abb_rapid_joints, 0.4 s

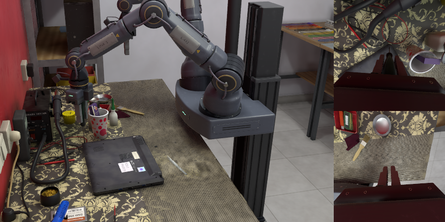R joints 0 3 -23 111 -20 60 -13, 341 -378 233, 0 0 -100, 0 -100 0, 8. L joints -26 57 -22 70 -2 59 -20, 577 89 126, 0 1 -100, -55 -83 0, 26. Torso joints 497. Base. Camera 588 1452 747, -22 -89 -41, -97 23 1
T_ROB_R: MoveAbsJ [-0.3,2.9,-22.7,111.4,-20.0,59.6,-13.4], vmax, fine, tool0;
T_ROB_R: g_MoveTo 7.6;
T_ROB_L: MoveAbsJ [-25.5,57.2,-22.1,70.4,-1.7,59.1,-20.3], vmax, fine, tool0;
T_ROB_L: g_MoveTo 26.2;
Set_torso [497.4];
Set_base [0.0,0.0,0.0];

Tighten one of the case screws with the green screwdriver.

T_ROB_R: MoveAbsJ [-0.3,2.9,-22.7,111.4,-20.0,59.7,-13.4], vmax, fine, tool0;
T_ROB_R: g_MoveTo 8.8;
T_ROB_L: MoveAbsJ [-18.5,55.5,-9.3,71.0,-13.9,59.3,-65.7], vmax, fine, tool0;
T_ROB_L: g_MoveTo 0.0;
Set_base [-0.1,0.0,0.0];
